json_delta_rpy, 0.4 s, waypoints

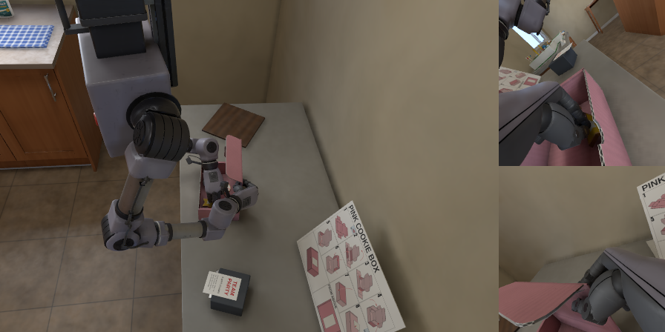R 330 -64 196, 17 87 -46, 97 -22 -5, 2, tips 13 29 124, 20 46 124, 5 46 125, -12 43 56, -28 40 51. L 228 11 28, 3 -9 -100, 13 99 -9, 0, tips 14 -43 122, 21 -50 125, 5 -48 125, -12 -42 61, -27 -39 55. Base. Camera -27 -800 1252, 29 58 -76, 93 -36 8

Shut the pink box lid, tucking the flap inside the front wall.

{"right": {"position": {"x": -0.2, "y": 0.1, "z": -1.9}, "rotation": {"roll": -0.2, "pitch": 0.0, "yaw": 0.1}, "grip": 0.00, "thumb": {"thumb_x": 2.5, "thumb_y": 40.0, "thumb_z": -19.0}, "index": {"index_x": -2.0, "index_y": -19.1, "index_z": -10.1}, "middle": {"middle_x": 0.0, "middle_y": -21.0, "middle_z": -15.9}, "ring": {"ring_x": 0.0, "ring_y": 0.0, "ring_z": -0.1}, "little": {"little_x": 0.2, "little_y": 0.1, "little_z": -0.1}}, "left": {"position": {"x": 11.3, "y": 0.8, "z": -2.1}, "thumb": {"thumb_x": 6.1, "thumb_y": -37.9, "thumb_z": -22.9}, "index": {"index_x": -2.0, "index_y": 21.9, "index_z": -11.9}, "middle": {"middle_x": 0.0, "middle_y": 17.5, "middle_z": -12.8}, "ring": {"ring_x": 0.0, "ring_y": -1.1, "ring_z": -3.5}, "little": {"little_x": 0.0, "little_y": -0.3, "little_z": -2.5}}, "base": {"forward": -0.1, "left": 0.1, "turn_left": 0.0}}
